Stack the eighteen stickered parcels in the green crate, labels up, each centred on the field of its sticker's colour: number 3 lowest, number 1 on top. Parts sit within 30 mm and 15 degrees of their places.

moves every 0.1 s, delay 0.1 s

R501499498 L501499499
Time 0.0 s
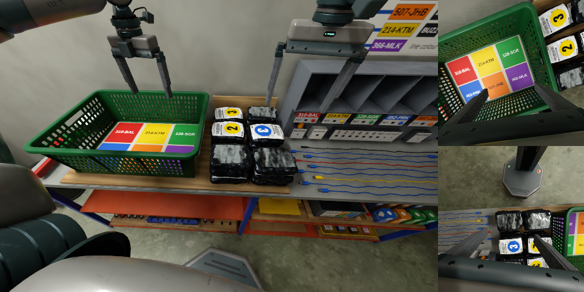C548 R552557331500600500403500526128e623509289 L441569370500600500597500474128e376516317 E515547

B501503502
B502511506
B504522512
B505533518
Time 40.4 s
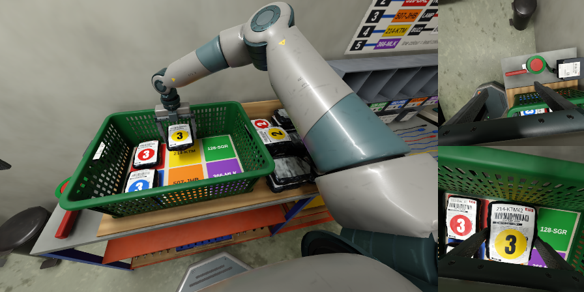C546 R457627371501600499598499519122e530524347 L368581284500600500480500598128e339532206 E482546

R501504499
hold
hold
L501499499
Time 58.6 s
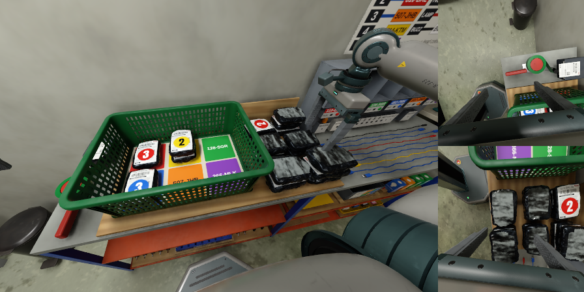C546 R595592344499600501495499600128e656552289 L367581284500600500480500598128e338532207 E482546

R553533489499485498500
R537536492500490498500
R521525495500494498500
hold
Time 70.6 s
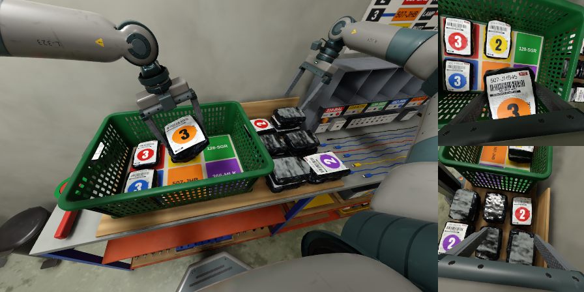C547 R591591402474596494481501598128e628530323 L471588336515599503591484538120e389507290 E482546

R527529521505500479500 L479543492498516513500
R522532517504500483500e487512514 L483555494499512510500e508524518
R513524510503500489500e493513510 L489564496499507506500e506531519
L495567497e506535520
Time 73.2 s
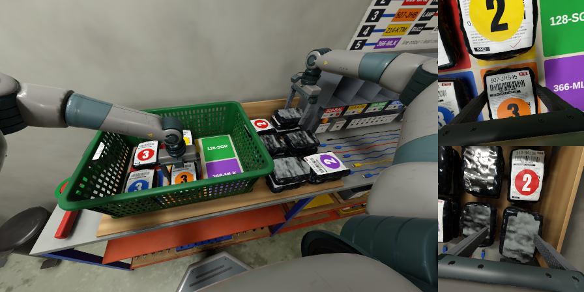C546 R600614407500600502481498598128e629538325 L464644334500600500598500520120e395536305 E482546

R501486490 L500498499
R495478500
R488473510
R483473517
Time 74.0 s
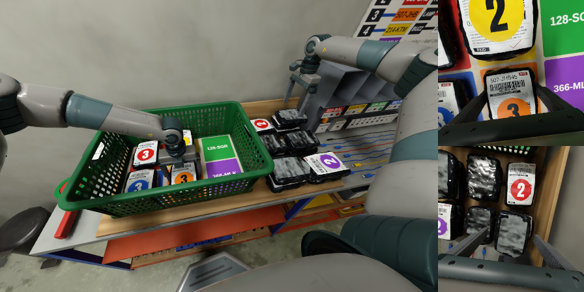C547 R595603411500600500481500598128e622533330 L464644333500600500598500520120e395536304 E482546

hold
hold
hold
R499514500e496504504
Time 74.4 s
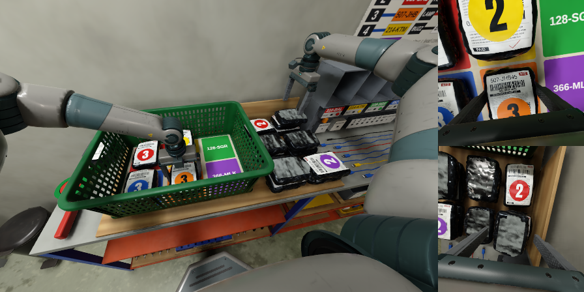C547 R595603411500600500481500598128e622533330 L464644333500600500598500520120e395536305 E482546

R499529500e496511506
R499540500e496514506
R499540499
R499536498
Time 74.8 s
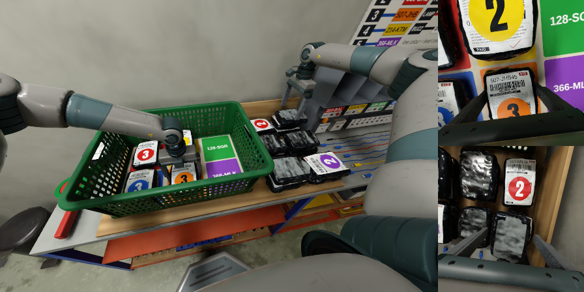C547 R594614412500600500481500598128e621536331 L464644333500600500598500520120e395536304 E482546

R499531498
R499520498
R500510498
hold
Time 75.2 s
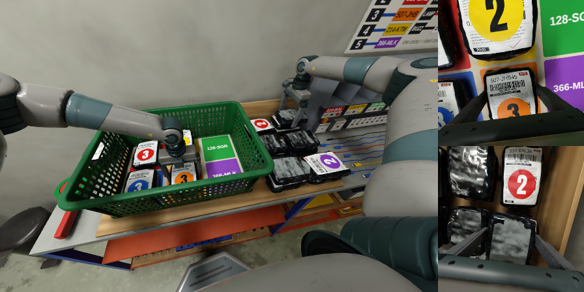C547 R594623412500600500481500598128e621540331 L464644333500600500598500520120e395536304 E482546

hold
hold
R499498499
R499498499500499500460 L500498499500500500510
R499498499500499500460
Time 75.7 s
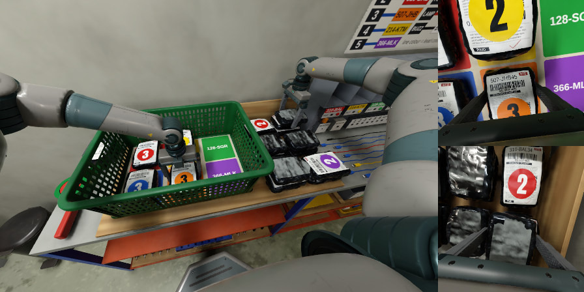C547 R594623412500600500481500598123e621540332 L464644333500600500598500520120e395536305 E482546

R499498499500500500490
R499498499500500500490
R499486498500500500490 L499487499e500491498
R499464498 L499465499e497477493
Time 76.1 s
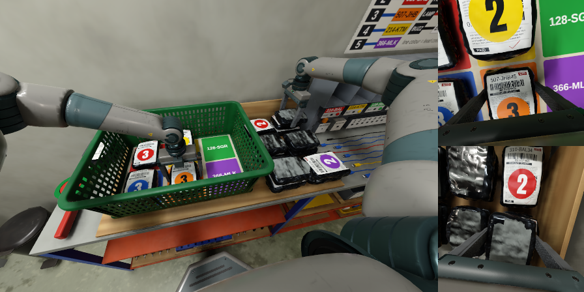C547 R594623412500600499481500598119e621540332 L464643333500600500598500520128e395535304 E482546

R495443495500500503500 L499443499e495464488
R488430489499500507500 L499431498e494460485
R479436481498500513500 L499428497e494460483
R471448476496500518500 L500428498e496462483
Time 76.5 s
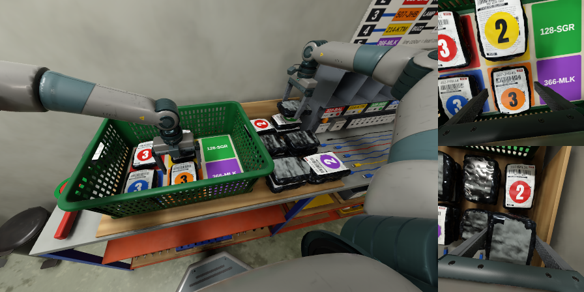C547 R591603409493600499481500598119e623534329 L464623333500600501598500520128e393522300 E482546

R466460473495500522500 L501429499500500499500e498465483
R464466471495500524500 L503429500500498498500e498466482
R464467470495500524500 L505431501500494495500e496470481
R464467469495500524500 L510434501501489491500e494475482
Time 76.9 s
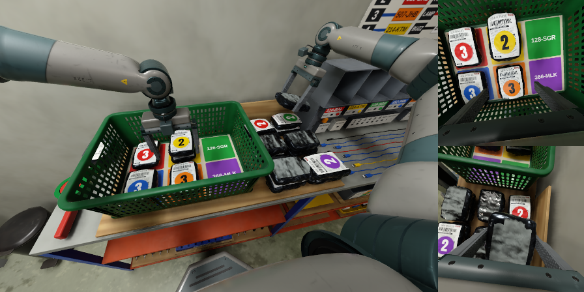C547 R580591400467594494481500598119e629534323 L465599334502600501598498522128e391509293 E482546

R463466470495500524500 L514442503501485488500e491482484
R463467470495500525500 L517454504501483486500e490490487
R464467471495500525500 L518465505500482485500e490497491
R465466471495500525500 L519473505499481484500e489501493
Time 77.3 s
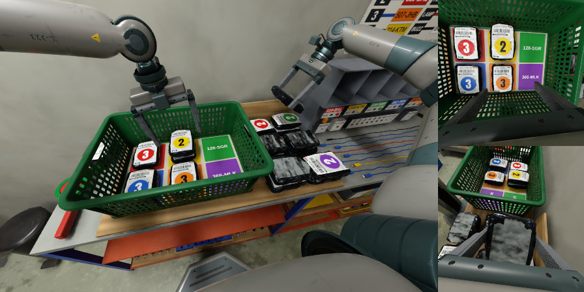C546 R568581391442581489481500598119e635537318 L470582336516599504590484540128e388504287 E482546

R465465470495500525500 L519476505498481484500e489503494
R465464470495500525500 L518477504498481484500e489504494
R465465470495500525500 L518477504497482484500e490505495
R466465470495500525500 L518476504496482483500e490505495
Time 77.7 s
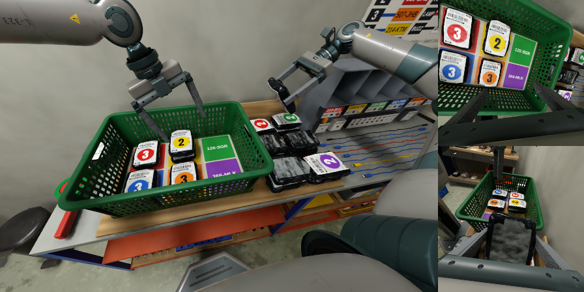C546 R556570381422561485481500598119e640541313 L477574337533594507575470559128e384504285 E482546

R467464470495500525500 L518477505496483483500
R467464471495500525500 L518477505495483483500
R468464471495500524500 L518477505494483483500
R468463471494500524500 L518476505493484483500
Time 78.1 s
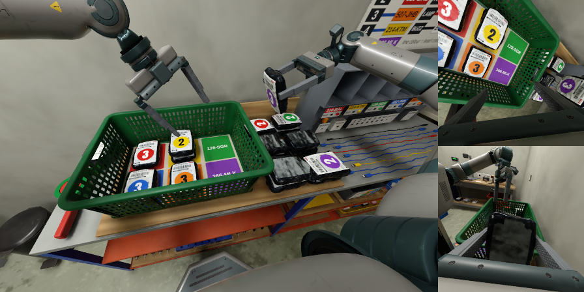C546 R545558372408536482481499598119e644546308 L483567340549587510555461574128e381505283 E482546

R469464471494500524500 L518476504493484482500
R469464471495500525500 L518475504492485482500
R469464472495500525500 L517475504492485482500
R470463472495500525500 L518475504491486482500
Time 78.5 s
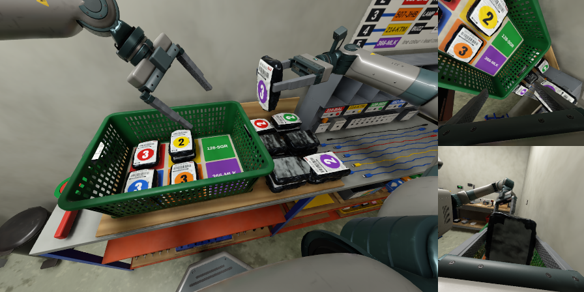C546 R535547363402508481480499598119e647550305 L489559342563576512532460586128e378508282 E482546

R471464472494500525500e501505498 L518475504490486482500e495507501
R471464471495500525500 L518476504489487482500e496507501
R474468474495500522500 L517475504489487482500
R478473479496500518500 L516475504489488482500
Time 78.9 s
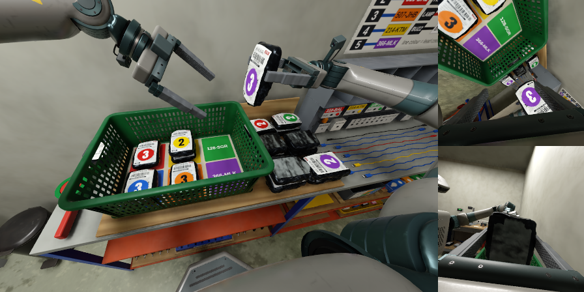C546 R525535354404479481481499598119e648552304 L496551344576564515510467594128e377509282 E482546

R485481486497500513500 L516474504488489481500
R492489492 L516475504488490481500
R497495496 L517475505487490481500
L517474504487491482500
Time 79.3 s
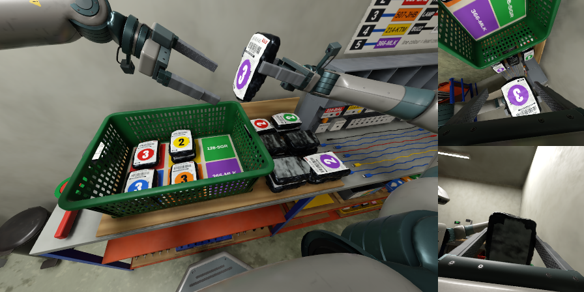C546 R522531351407468482481500598119e647553305 L501542346586549517491481598128e375513283 E482546

L523478505487492482500
L532484506488494484500
L540495508491496488500
L544503508495497493500
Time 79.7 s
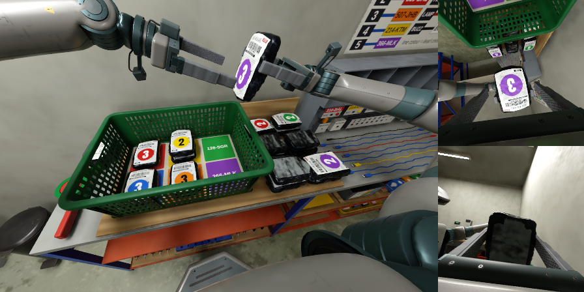C546 R522530350407468482481500598119e647553305 L511537348592535518482498598128e379517288 E482546

L543509507
L539511506
L529510504
L517505502
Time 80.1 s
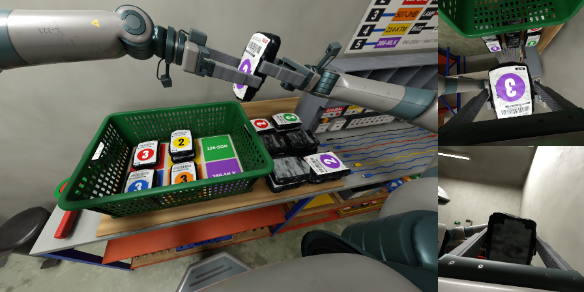C546 R522531350407468482481500598119e647553305 L525540351592533518480500598128e389517295 E482546

hold
hold
hold
hold
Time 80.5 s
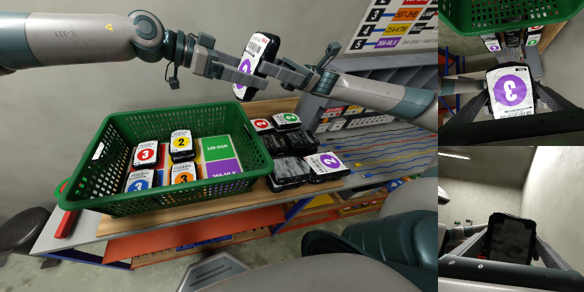C546 R522530350407468482481500598119e647553305 L527541351593533519480500598128e390517296 E482546

hold
hold
L499500498
L499500497
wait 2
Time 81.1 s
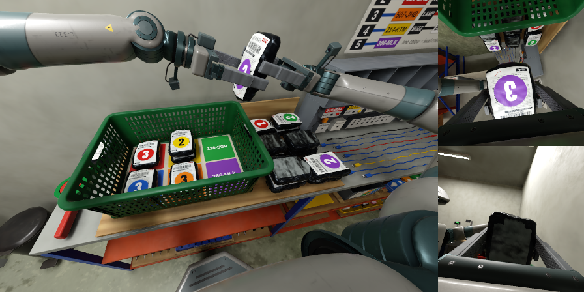C546 R522531350407468482481500598119e647553305 L527541351593533519480500598128e390517296 E482546

hold
L500499498500500500460
L500499498500500500460
L500499498500500500460
L500499498500501500490
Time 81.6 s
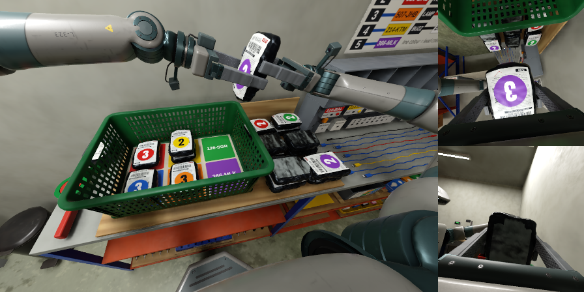C546 R522531350407468481480500598119e647553305 L527541351592533519480500598120e390517296 E482546

L499499498500501500490
L499499498500501500490
hold
hold
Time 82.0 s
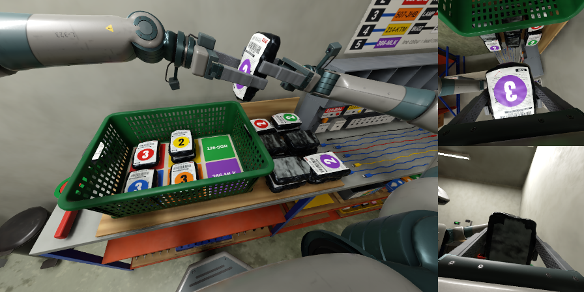C546 R522531350407468482481500598119e647553305 L527541351593533518480500598120e390517296 E482546

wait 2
R499499498500500500510
hold
R499499498
hold
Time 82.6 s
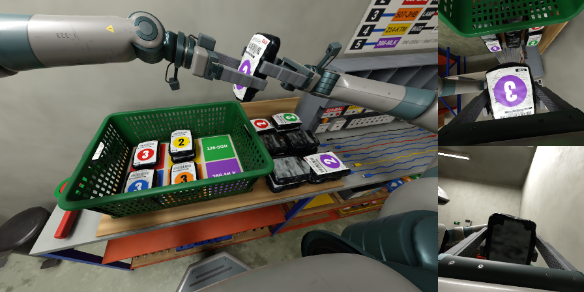C546 R522530350407468482481500598128e647553305 L527542351593533518481500598120e390517296 E482546

hold
L500497498e499511504
Le497520507
L499498498e497530510
Le497535511
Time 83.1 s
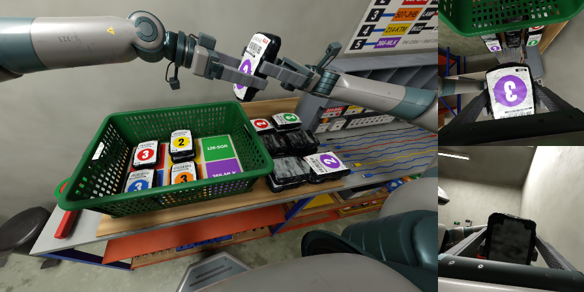C546 R522531350407468482481500598128e647553305 L527542351592534518481500598120e390522298 E482546

Le498537511
Le501539512
Le502542512
Le504545512
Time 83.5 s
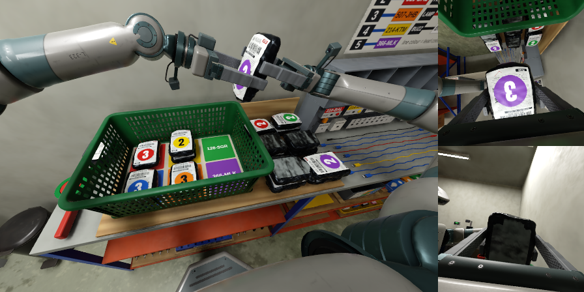C546 R522531350407468482481500598128e647553305 L527542351592534518481500598120e389533301 E482546

Le508548513
Le511551513
Le515552513
Re499499502 Le518552512
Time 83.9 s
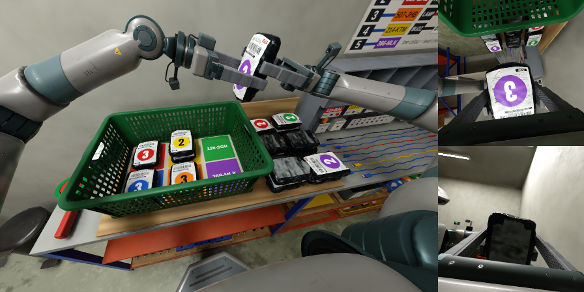C547 R522531350407468482481500598128e647553305 L527542351592534518481500598120e392549305 E482546

R507502500 L494498497499499500500e515543508
R525508503 L483498494496498502500
R541516505501500498500 L477501492491496504500
R548524503502500493500e509505485 L480509490486495507500e492494496
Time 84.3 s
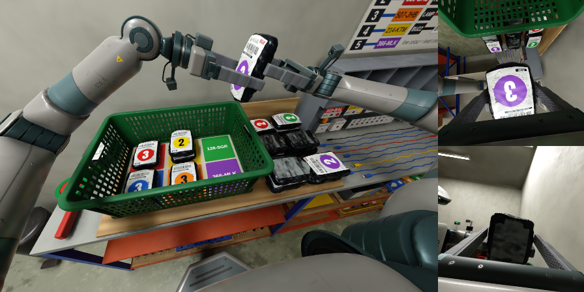C547 R528533351407468482481500598128e649554301 L523542350591536518479504598120e393558306 E482546

R546529500503500486500e514505475 L489516490483494509500e499489500
R540532497504500481500e512503476 L494522491481492511500e504485502
R535533495504500477500 L496523493481491512500
R532533493505500476500 L495522492481490512500
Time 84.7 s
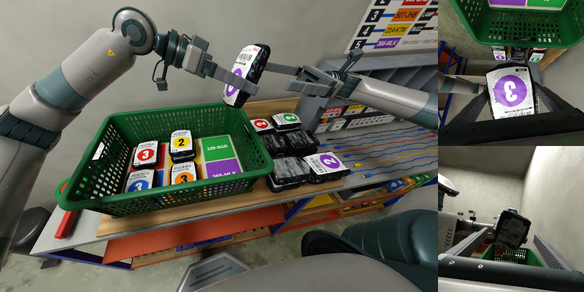C547 R543544352403486481481500598128e654555292 L520549348585550517469521593120e393553306 E482546

R531534493505500476500 L494522492482490511500
R531534493506500476500 L494522491483489511500
R532534493505500476500 L494522492483488511500
R533534493505500475500 L495522492484487512500
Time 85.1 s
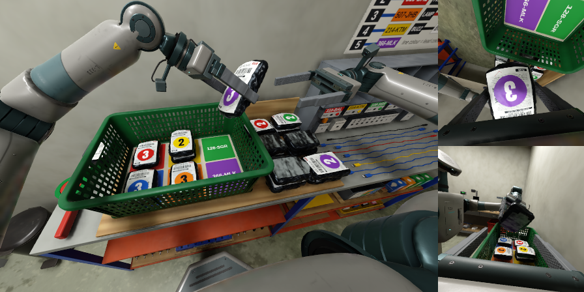C546 R554556350403515481481499598128e656555286 L518557346575565515454535582120e395546306 E482546

R534534494505500475500 L494521492484487512500
R534533494505499475500 L494521492485487512500
R534533494505499476500 L493521492485486512500
R534532494505499476500 L493521492486485512500
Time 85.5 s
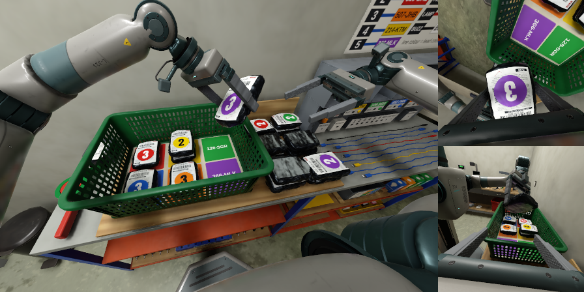C546 R565567348411542483481499598128e658555282 L516565343562577512437541566120e398539307 E482546

R535532494505500476500 L494520492487485512500
R536532493506500475500e503503495 L494521492487484513500
R536532493506500475500e502503495 L494521492488484513500
R536531494505499475500e502503496 L494520492489484513500
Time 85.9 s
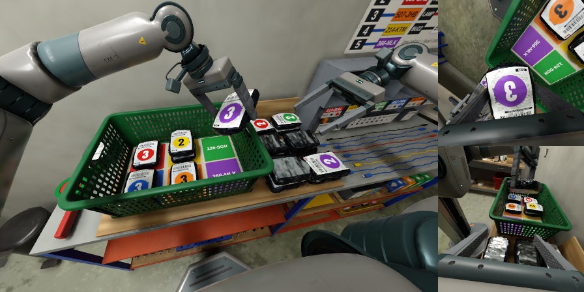C546 R578578346426566486480499598128e659555279 L514572341548587509420539546120e403533308 E482546

R537531495505499476500e501501496 L493519492490483513500
R537531494505499476500e501502496 L493520491490483513500e514489503
R538531494505499476500 L493520492491482513500e523484504
R538529494505500476500 L493519492491482513500e525484504
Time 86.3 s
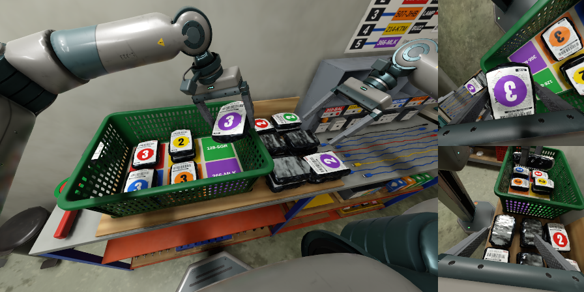C546 R590589345447584490479499598128e659556277 L512580339533594506408531524120e410528309 E482546

R538529494505500475500 L493519492492482514500
R538529494505500475500 L493519492493482514500
R538528495505499475500 L493522492494482514500
R538528495505499476500 L493526492495482514500
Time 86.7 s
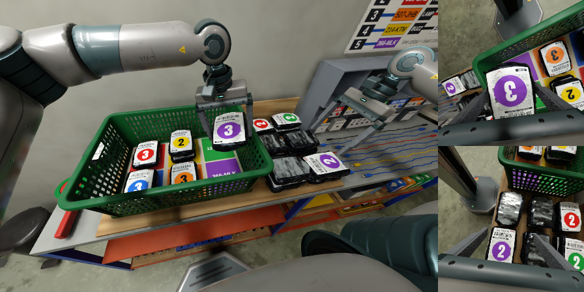C546 R603600343473596495479499598128e660557274 L510588337516599502401516501120e418523310 E482546

R536531495505500477500 L493536492496483513500
R532536495504500480500 L494548493498485511500
R524533496503500485500 L496559494499489508500
R514522497502500491500 L497566497
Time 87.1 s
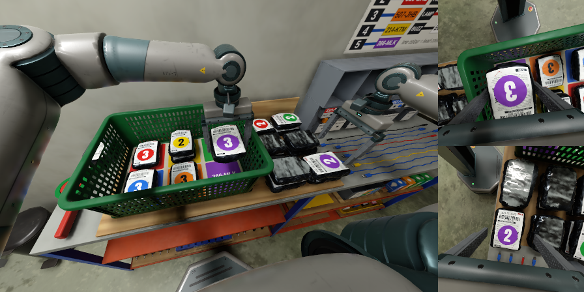C546 R614612342496600499478500598128e661557271 L508603335502600500402502482120e425526313 E482546

L499568498500498502500
L499568499
L499557498
L500535498
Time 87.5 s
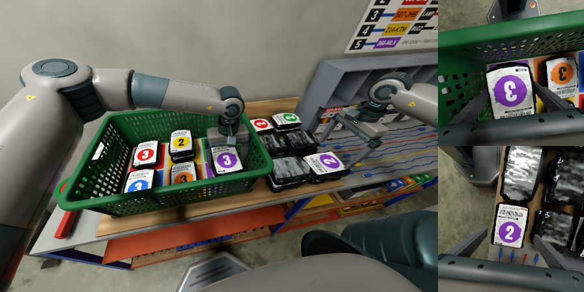C546 R616614342500600500479500598128e661557270 L508626335500600500402500480120e428539316 E482546

L500514498
hold
L499498499500500500500
hold
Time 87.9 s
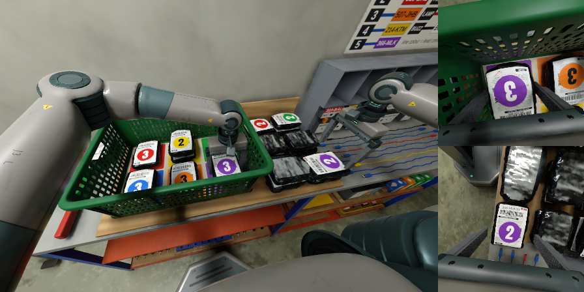C546 R616614342500600500479500598128e661557270 L508631335500600500402500481120e428542316 E482546

hold
hold
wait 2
L499496499
hold
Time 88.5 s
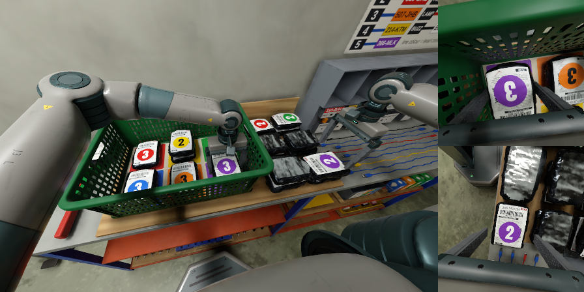C546 R616614342500600500479500598128e661557270 L508630335500600500402500480120e428542316 E482546

hold
hold
R501510498 L499513499
R502522497500501500500 L499526499
R502532496 L499534498
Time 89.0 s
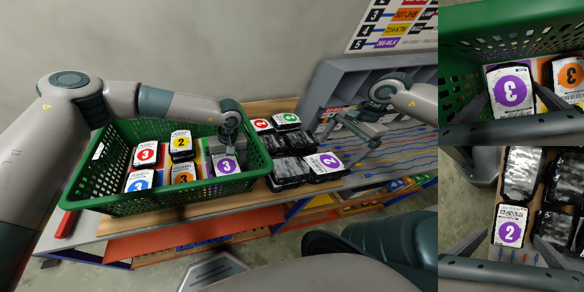C546 R616616342500600500479500598128e661558270 L508632335500600500402500480120e428544317 E482546

R501534497500501500500e500503498 L500529498
R500531498e499504500 L500521499
R499527498 L500515498
R499524499
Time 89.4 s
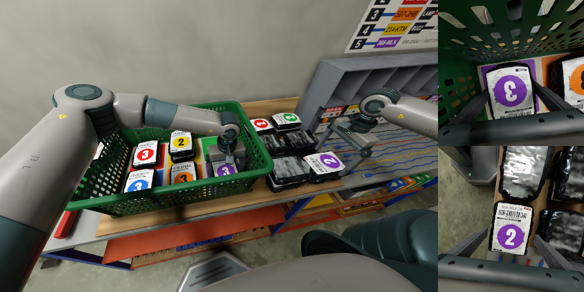C546 R617627341500600500480500598128e661558269 L508642335500600499402500480120e429550317 E482546

R499522499
R500515499
hold
L499498499
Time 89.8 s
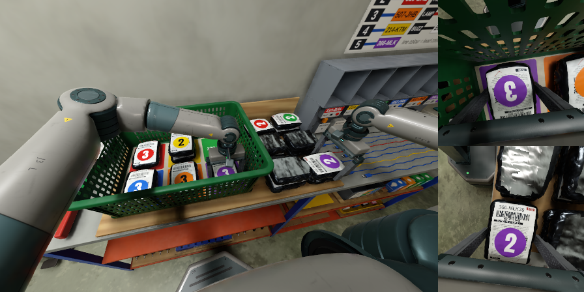C546 R617635341500600500480500598128e661558269 L508644335500600500402500480120e429551317 E482546

R499499499
hold
hold
L500498499
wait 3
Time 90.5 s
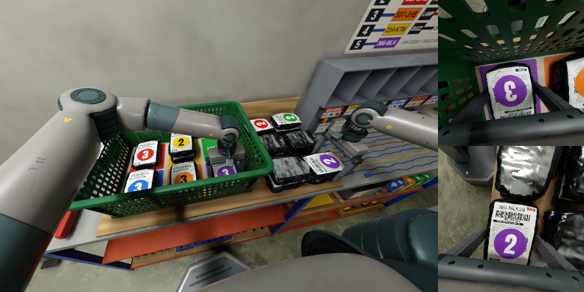C546 R617635341500600500480500598128e661558269 L508644335500600500402500480120e429551317 E482546

R499499499500500500460 L499498499500500500510
R499499499500500500460
R499499499500500500490
R499499499500500500490
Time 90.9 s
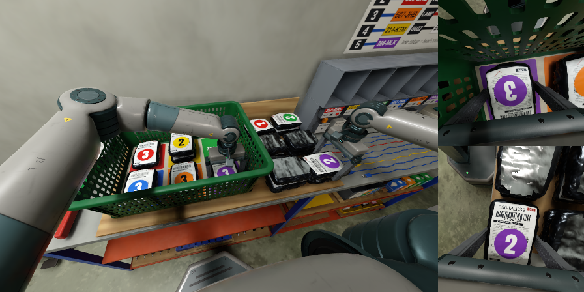C546 R617635342500600500480500598121e661558270 L508644335500600499402500480128e429551317 E482546

R499495499500500500490 L500496499
R499477499 L500477499
R500455499 L500455499
R499436499 L499438498
R497429498500501500500 L499431498
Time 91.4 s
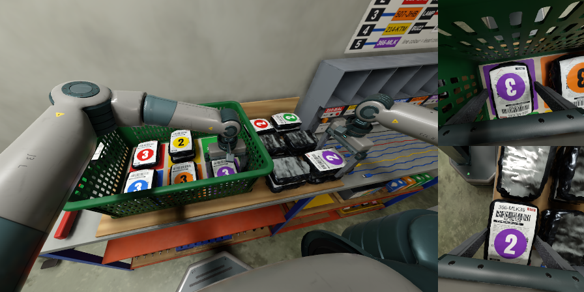C546 R617624341500600500480500598121e661558269 L508633335500600500402500480128e428544316 E482546

R492428499500503500500 L499430498
R486430499500506500500 L499430499
R474435498500510499500 L496430498500501500500
R463443496500515499500 L491431496500503500500
